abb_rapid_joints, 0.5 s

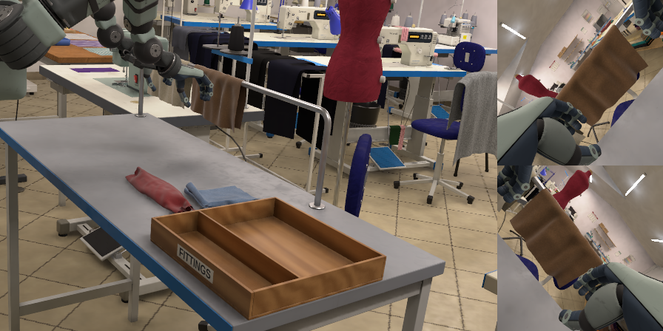R joints 132 12 40 116 44 36 5, 562 -96 1009, 35 0 -94, 94 2 35, 34, tips 13 16 105, 18 63 106, 3 63 106, -11 63 102. L joints 128 16 46 115 48 36 1, 564 92 1010, 33 -1 -94, -94 2 -33, 35, tips 12 -16 104, 18 -63 105, 3 -63 105, -10 -64 102. Torso joints 748. Base. Camera -321 -1483 1354, 59 75 -30, 80 -59 9
T_ROB_R: MoveAbsJ [131.5,12.0,40.1,116.2,44.1,35.7,5.0], vmax, fine, tool0;
T_ROB_R: g_MoveTo 34.0;
T_ROB_R: Set_thumb [12.5,16.2,104.6];
T_ROB_R: Set_index [17.8,63.1,105.6];
T_ROB_R: Set_middle [3.5,62.6,105.5];
T_ROB_R: Set_ring [-10.7,63.5,102.4];
T_ROB_L: MoveAbsJ [127.9,16.4,46.3,114.8,48.1,35.5,0.9], vmax, fine, tool0;
T_ROB_L: g_MoveTo 34.6;
T_ROB_L: Set_thumb [12.4,-16.0,104.2];
T_ROB_L: Set_index [17.9,-63.1,105.1];
T_ROB_L: Set_middle [3.4,-63.2,105.4];
T_ROB_L: Set_ring [-10.4,-63.7,102.2];
Set_torso [747.8];
Set_base [0.0,0.0,0.0];

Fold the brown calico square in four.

T_ROB_R: MoveAbsJ [135.6,13.6,41.9,102.1,40.7,15.8,-6.3], vmax, fine, tool0;
T_ROB_R: g_MoveTo 33.8;
T_ROB_R: Set_thumb [13.1,16.7,104.6];
T_ROB_R: Set_index [17.8,63.2,105.6];
T_ROB_R: Set_ring [-10.7,63.6,102.4];
T_ROB_L: MoveAbsJ [131.7,15.8,48.8,96.7,46.8,9.8,-12.0], vmax, fine, tool0;
T_ROB_L: g_MoveTo 34.4;
T_ROB_L: Set_thumb [12.6,-16.5,104.2];
T_ROB_L: Set_index [17.9,-63.2,105.1];
T_ROB_L: Set_middle [3.5,-63.3,105.4];
T_ROB_L: Set_ring [-10.4,-62.9,102.2];
Set_base [0.0,-0.3,0.0];
